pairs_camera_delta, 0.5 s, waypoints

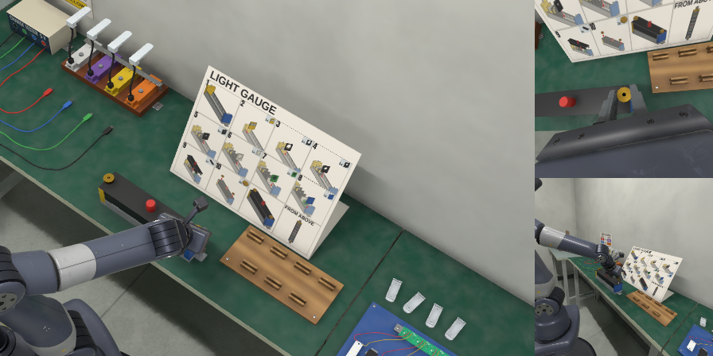R -161 115 1659, 20 -2 98, 91 39 -18, 25. Base. Camera 1536, 9 -58 -81

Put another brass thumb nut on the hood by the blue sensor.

position x=-5 y=+3 z=+4 rotation rx=+0.0 ry=-0.2 rz=+0.0 grip=-24 | base forward=+0 left=+0 turn_left=+0.0
